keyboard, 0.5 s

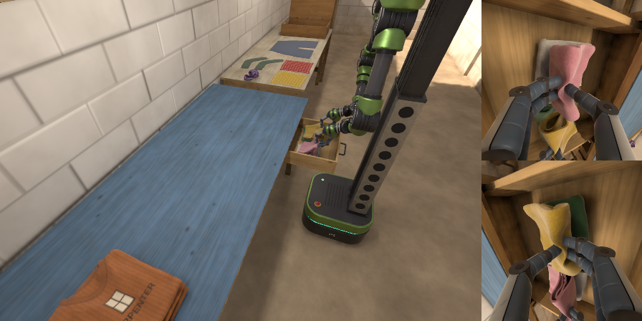R 543 950 1397, -42 89 17, 82 46 -34, 2, tips 0 -8 144, 12 10 146, -12 11 147. L 471 950 1221, -42 89 18, -82 -46 33, 4, tips 0 12 144, 12 -9 146, -12 -8 146. Base. Camera 1725, -1 67 75, 100 2 0

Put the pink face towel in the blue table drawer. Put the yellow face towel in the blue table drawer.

R> d14 f20 s5 x2 L> d13 f20 s6 x4
